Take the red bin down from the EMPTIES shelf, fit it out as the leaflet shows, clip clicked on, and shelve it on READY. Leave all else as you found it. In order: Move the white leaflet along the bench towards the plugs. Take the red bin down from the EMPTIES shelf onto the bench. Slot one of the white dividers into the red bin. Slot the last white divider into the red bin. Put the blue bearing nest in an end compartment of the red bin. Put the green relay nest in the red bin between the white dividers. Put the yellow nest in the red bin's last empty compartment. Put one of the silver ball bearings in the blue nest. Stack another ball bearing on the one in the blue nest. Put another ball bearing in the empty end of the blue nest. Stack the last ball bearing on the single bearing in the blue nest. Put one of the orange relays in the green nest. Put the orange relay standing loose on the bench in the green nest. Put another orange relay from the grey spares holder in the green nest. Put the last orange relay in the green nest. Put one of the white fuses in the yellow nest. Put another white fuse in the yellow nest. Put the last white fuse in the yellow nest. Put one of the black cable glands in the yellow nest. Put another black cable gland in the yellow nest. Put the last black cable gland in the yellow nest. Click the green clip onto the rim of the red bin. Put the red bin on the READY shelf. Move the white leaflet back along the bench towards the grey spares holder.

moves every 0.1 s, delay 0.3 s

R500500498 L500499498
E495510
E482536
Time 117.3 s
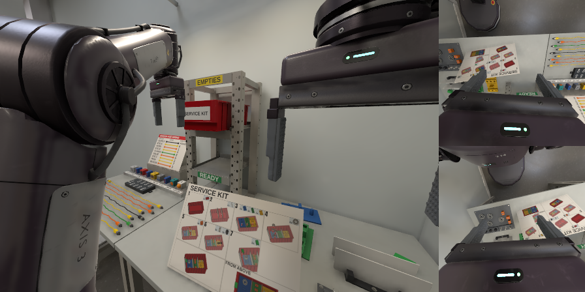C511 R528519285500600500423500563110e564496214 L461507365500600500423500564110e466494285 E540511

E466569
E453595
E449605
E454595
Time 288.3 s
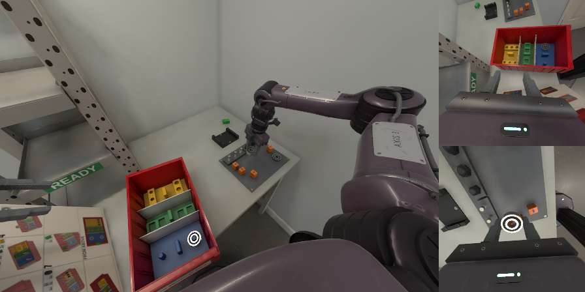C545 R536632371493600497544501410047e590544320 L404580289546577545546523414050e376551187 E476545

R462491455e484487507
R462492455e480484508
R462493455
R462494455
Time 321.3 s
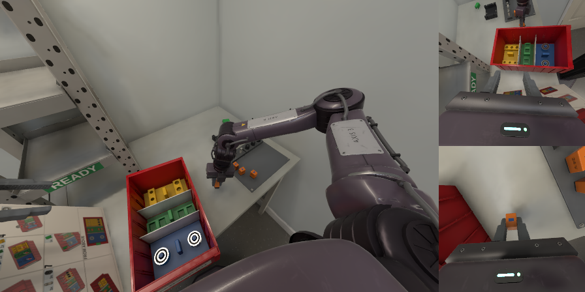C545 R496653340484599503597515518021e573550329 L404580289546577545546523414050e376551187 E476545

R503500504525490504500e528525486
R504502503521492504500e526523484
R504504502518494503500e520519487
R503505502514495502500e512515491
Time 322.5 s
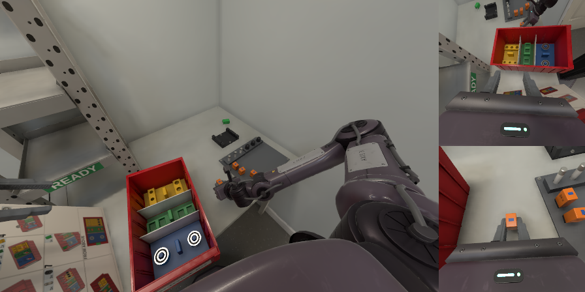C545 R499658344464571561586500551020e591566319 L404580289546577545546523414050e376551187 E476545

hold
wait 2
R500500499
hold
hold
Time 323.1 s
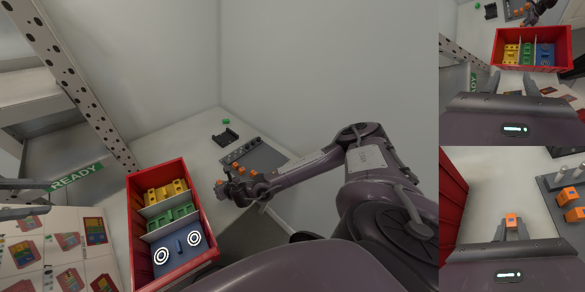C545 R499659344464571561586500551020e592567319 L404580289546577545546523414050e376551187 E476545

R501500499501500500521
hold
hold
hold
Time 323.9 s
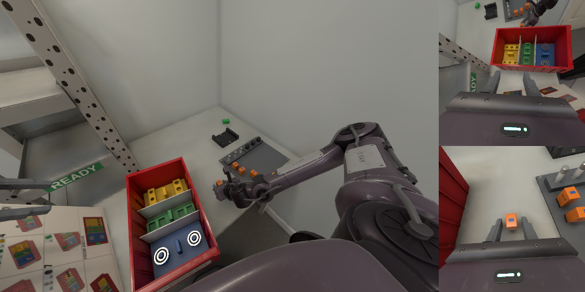C545 R499659344464571561586499551041e591567319 L404580289546577545546523414050e376551187 E476545

R511480483500499499500e521496485
R515479485500493491500e520490486
R515484494500485482497
R519489504500479476500
R525492510499476473500
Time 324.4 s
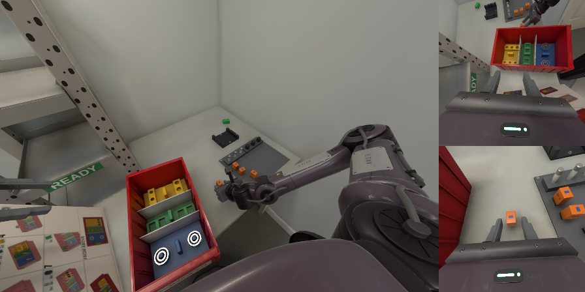C545 R501655340465571561586499552041e596566315 L404580289546577545546523414050e376551187 E476545

R529493513498475472500
R531493514497474473500
R532492514496473474500
R533492514495472475500
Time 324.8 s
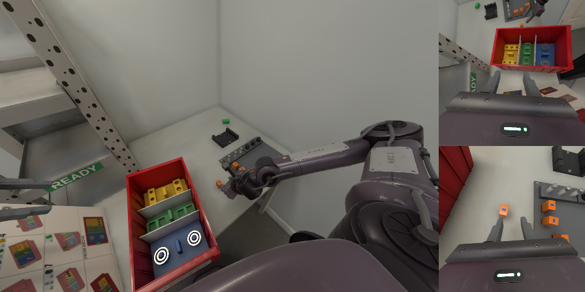C545 R509649341473581552562474574038e600560313 L404580290546577545546523414050e376551187 E476545

R533493515493471476500
R532493515492470477500e494489507
R531492514491470479500e493490507
R530492513490470480500e491492508
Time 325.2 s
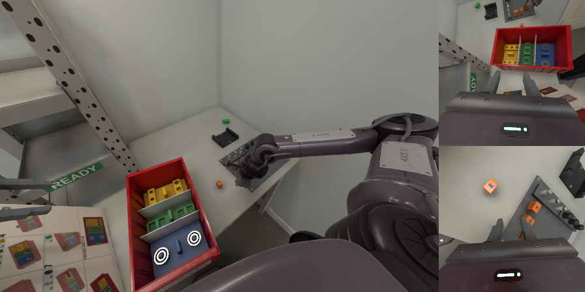C545 R522646347488591539513462592038e601556313 L404580289546577545546523414050e376551187 E476545

R526494510490472483500e489492509
R521495508490476486500
R514496505492482489500
R508497502495488493500e489492508
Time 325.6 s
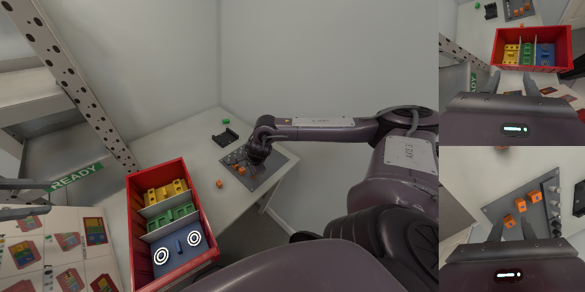C545 R536643353504597524460479589038e599552314 L404580289546577545546523414050e376551187 E476545

R504498501497493497500e492490505
R502499500499496498500
hold
R501499499500500500500
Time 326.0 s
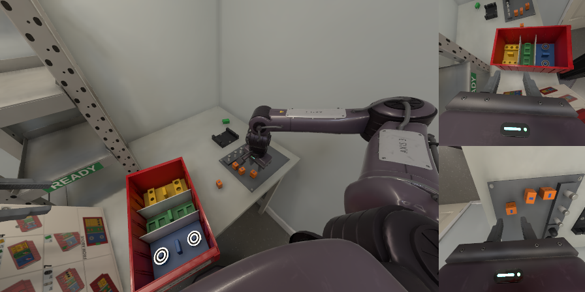C545 R542642356514598515434498575038e595548317 L404580289546577545546523414050e376551187 E476545

hold
hold
R501502500
R499512500
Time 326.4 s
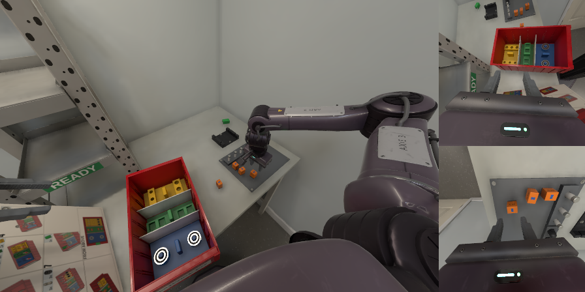C545 R543641356516598515431500572038e594547318 L404580289546577545546523414050e376551187 E476545

R498522499
R499524499
R500520499
R501517499
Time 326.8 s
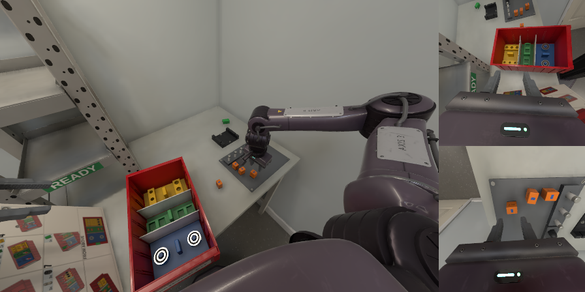C545 R542643357515598515431500573038e593547318 L404580289546577545546523414050e376551187 E476545

R500514499500500501462
R500510499
R501505499500500500500
R501502499
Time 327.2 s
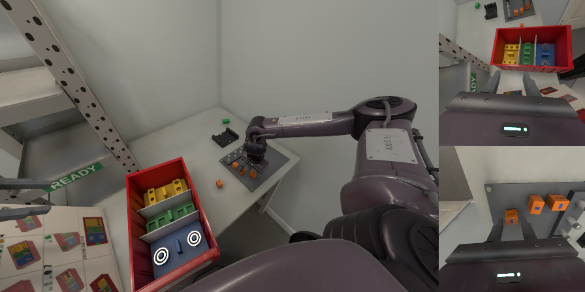C545 R542653356516598515431500573038e591550320 L404580289546577545546523414050e376551187 E476545

hold
hold
hold
hold
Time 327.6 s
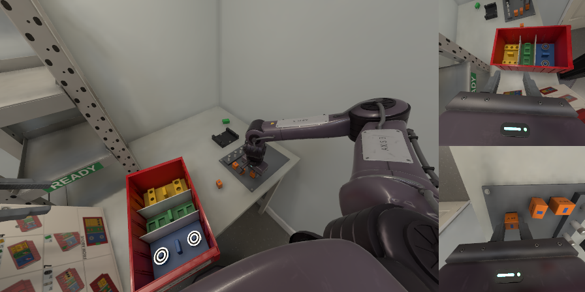C545 R542656357515598514431500573028e590552321 L404580289546577545546523414050e376551187 E476545

R500478499
R500456499
R498447497500501500500e506480494
R493449494500502500500e498474498
R479454487500503500500e484468505
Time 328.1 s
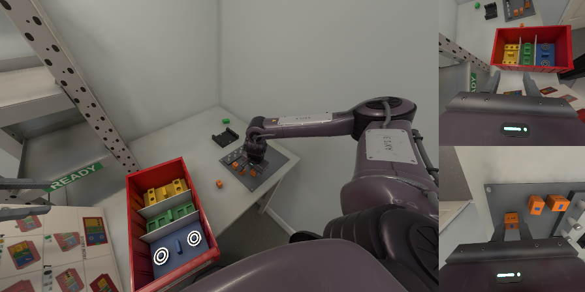C545 R542650356515598515431500572027e591550320 L404580289546577545546523414050e376551187 E476545

R464462479499505499500e469461511
R456470474499506499500e458455511
R453475472500505500500e453458508
R452478471500505500500e451464505
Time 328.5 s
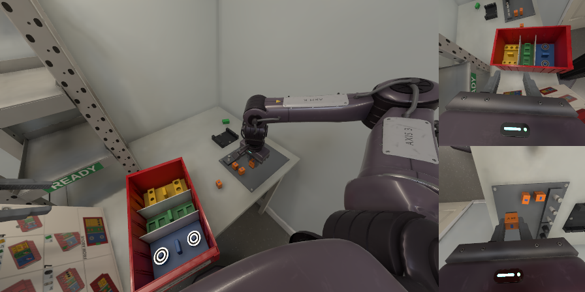C545 R535629353515598514434499575027e591540319 L404580289546577545546523414050e375551187 E476545

R452481470500505500500e450470502
R452483470500505501500e449474498
R451485470500505501500e450480497
R451487471499505501500e448482492
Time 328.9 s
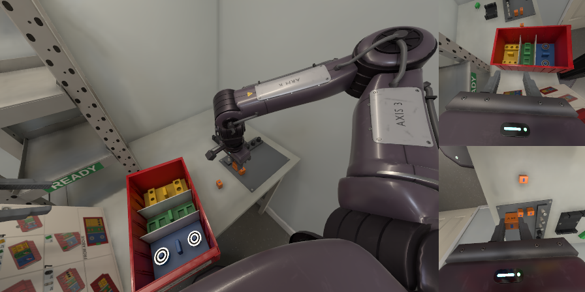C545 R514619340517598513440500580027e572522322 L404580289546577545546523414050e376551187 E476545

R451490471499505500500e448486489
R450492470500505500500e449495491
R451498470500505501500e452507496
R459512474500505501500e456517499
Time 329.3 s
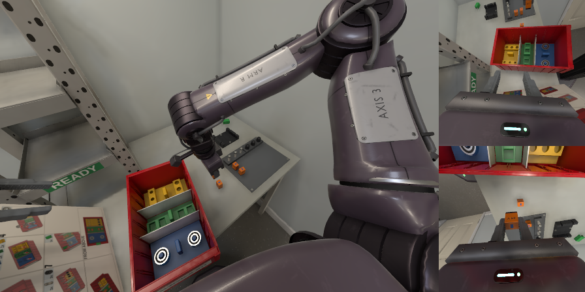C545 R492613327518598511447500585027e549512320 L404580289546577545546523414050e376551187 E476545

R469527480500505501500
R483538489
R496543497
R501544500
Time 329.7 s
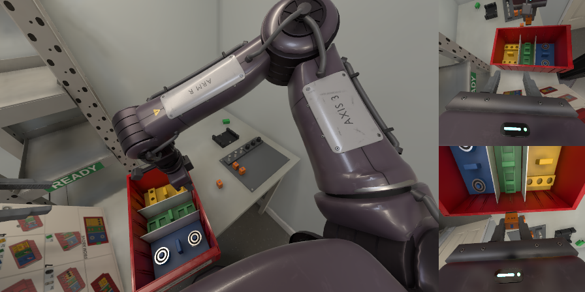C545 R472615315519598509454501589027e528513317 L405580289546577545546523414050e376551187 E476545

R502542499
R502536499
R501529499
R501521500
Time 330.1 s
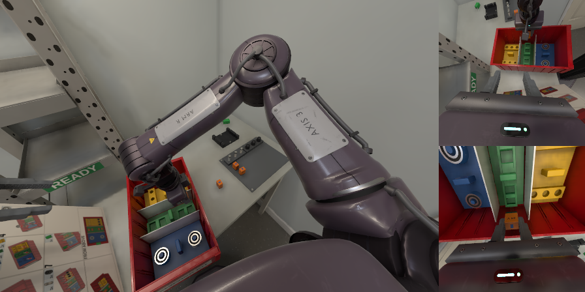C545 R469634314519598509455500589027e518525319 L405580289546577545546523414050e376551187 E476545

R502513500
R502506500
R502502499
R501500499
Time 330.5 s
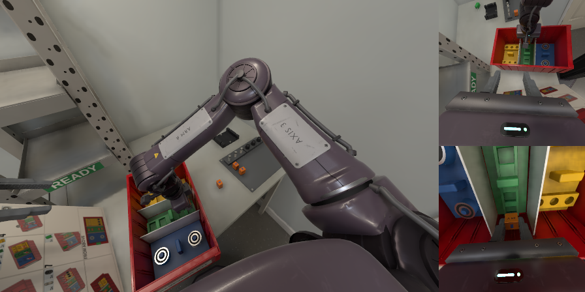C545 R469646314519598509455500589027e515533321 L405580289546577545546523414050e377551187 E476545

hold
hold
hold
R503505500500501500500
R504510500
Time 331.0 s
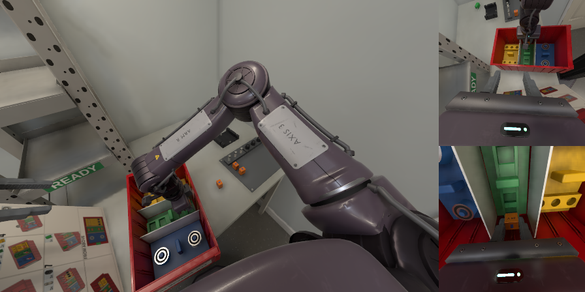C545 R469648314519598509455500589027e514534321 L405580289546577545546523414050e376551187 E476545

R503512499
R502511499
R502510500
R501509500
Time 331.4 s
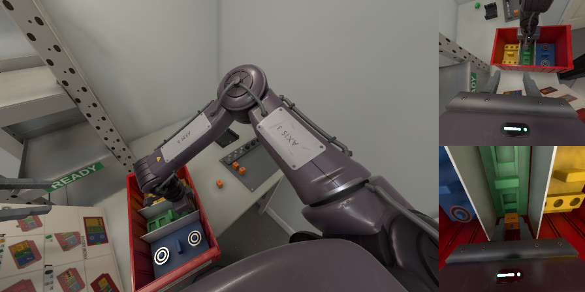C545 R470651314519598509456500590027e514536321 L405580289546577545546523414050e376551187 E476545

R501506499
hold
hold
R501500500500500500511
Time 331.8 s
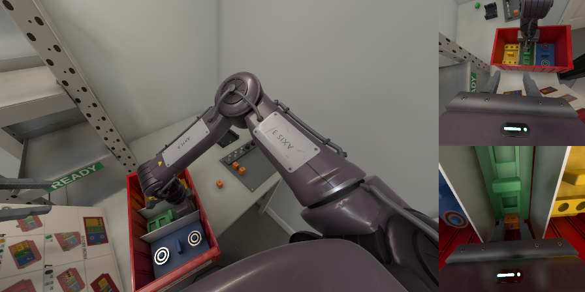C545 R470655314519598509456500590027e512539321 L405580289546577545546523414050e376551187 E476545

hold
hold
hold
hold
hold
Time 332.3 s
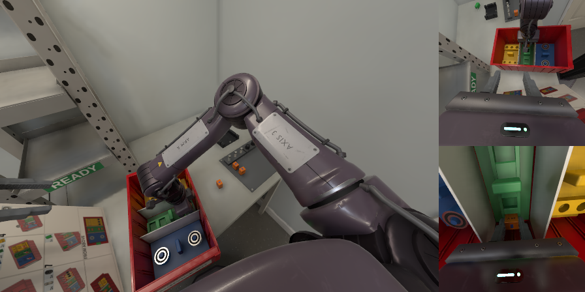C545 R470655314519598509456500590027e512540321 L405580289546577545546523414050e376551187 E476545

R502495499
R502476499
R501456500
R501448499e512466495
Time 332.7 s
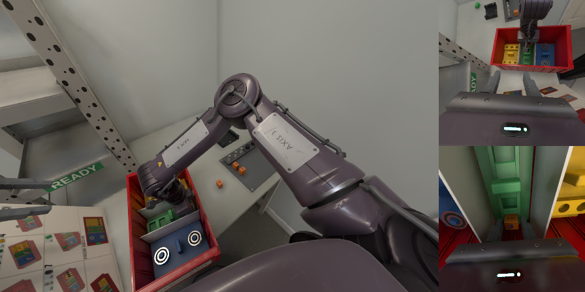C545 R470655314519598509456500590038e512540321 L405580289546577545546523414050e376551187 E476545

R501448499
R501448500
R504450502e516468491
R517466514498499502500e529475498
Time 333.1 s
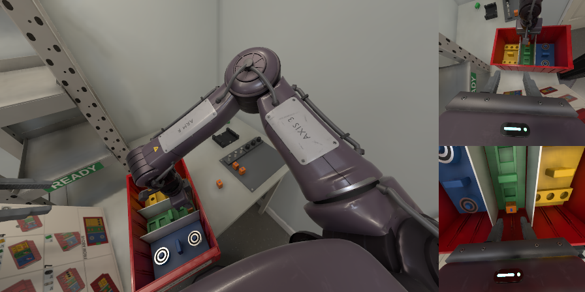C545 R470637314518598509456500590038e517529320 L405580289546577545546523414050e376551187 E476545

R529486527497498505500e543489509
R536509533496498506500e545504515
R537526535497498506500
R536535533497498505500
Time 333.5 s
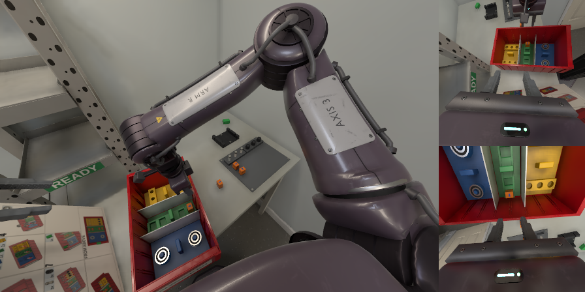C545 R474619318516598508455500589038e527516319 L405580290546576545546523414050e377551188 E476545

R533536531497498505500e540536519
R529532527498498505500e539540516
R526528522499498504500e529528508
R518519515499499503500e519519504
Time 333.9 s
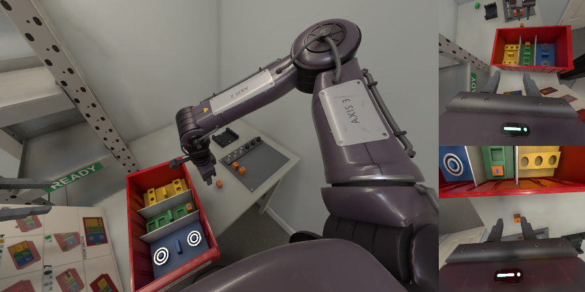C545 R489631333507600503452501588038e545520325 L404580289546577545546523414050e376551187 E476545

R512511509499499502500e514517503
R506506504
R503503501500500501500
hold
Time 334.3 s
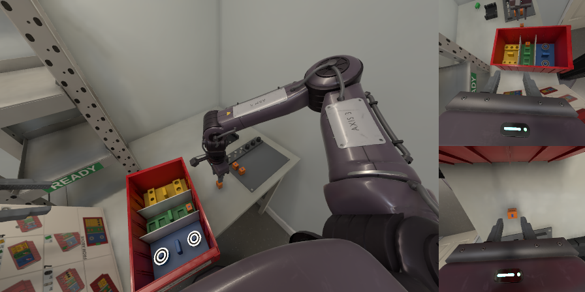C545 R498642342501600500450501586038e559534329 L404580289546577545546523414050e376551187 E476545

hold
R501499500
hold
hold
hold
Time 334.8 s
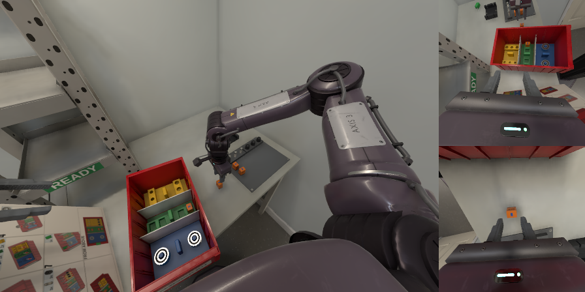C545 R499643343500600500449500586038e562537330 L404580289546577545546523414050e376551187 E476545

R501512498500499500500
R501523498
R502525499500499500500
R502521500e497516503
R501517499e500519503
R501514499501500501462e500514502
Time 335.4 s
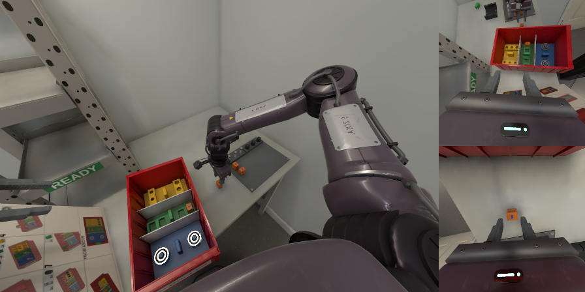C545 R499648343501600500448500586038e561539331 L404580289546577545546523414050e376551187 E476545

R501510499e498507501
R501506499500500500500e497506501
hold
hold
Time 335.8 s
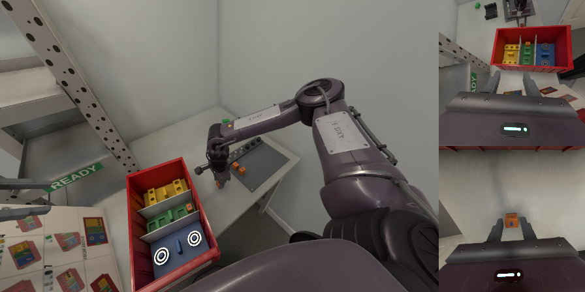C545 R499656343500600500448500585038e560546331 L404580289546577545546523414050e376551187 E476545

R502500499
hold
hold
hold
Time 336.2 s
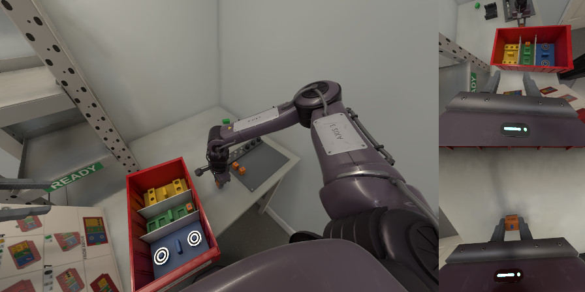C545 R499658343500600500448500585027e560547332 L404580289546577545546523414050e376551187 E476545

hold
hold
R502500500
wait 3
R502477497
R502454493
R498445486500501500500
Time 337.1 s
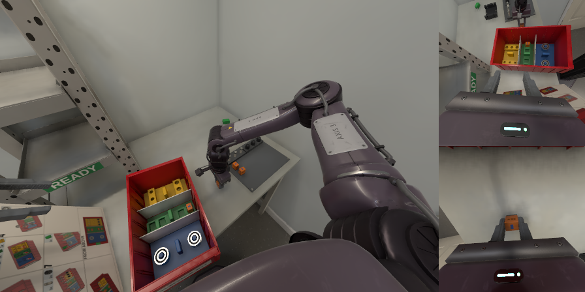C545 R499658343500600500448500585027e560547332 L404580289546577545546523414050e376551187 E476545

R493446479
R483449474500501500500
R474455471500502500500e481477497
R466464469499502500500e467472496
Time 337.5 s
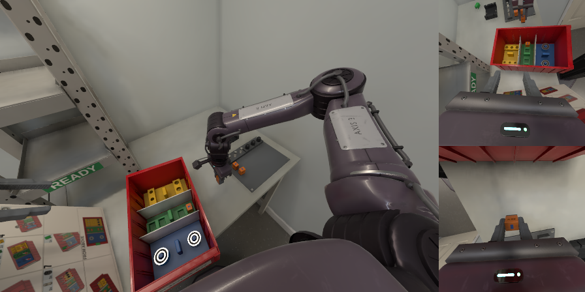C545 R499639338500600500449500586027e565539330 L404580289546577545546523414050e376551187 E476545

R460472468499502500500e459474495
R456483467500503500500e453485496
R454495467
R457513470500502500500
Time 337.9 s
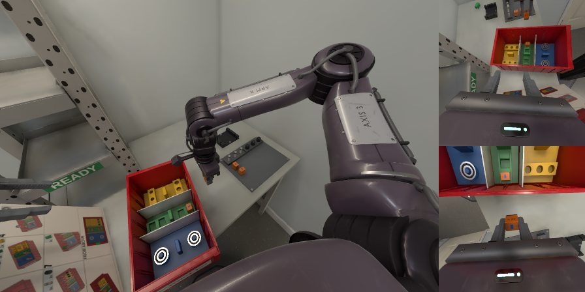C545 R486621326500600500451500587027e558528328 L404580289546577545546523414050e376552187 E476545

R463530475500502501500
R475543484500502501500
R489549492
R497544497
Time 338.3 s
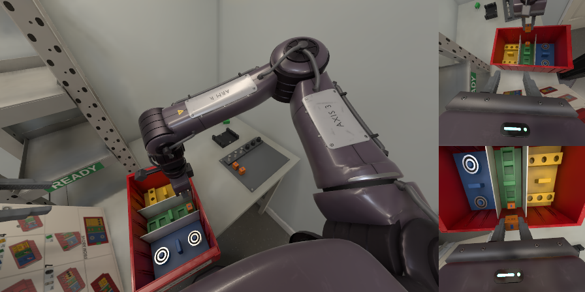C545 R466623312501600500454500589027e536526327 L404580289546577545546523414050e376551187 E476545

R501533500
R502521500e498517503
R502513499
R502506500
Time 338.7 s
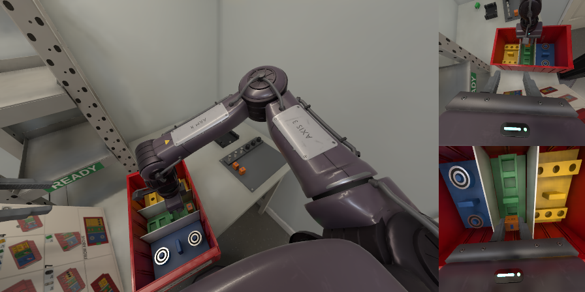C545 R461643309501600500455500590027e524538326 L405580289546577545546523414050e376551187 E476545

R502503500
hold
hold
hold
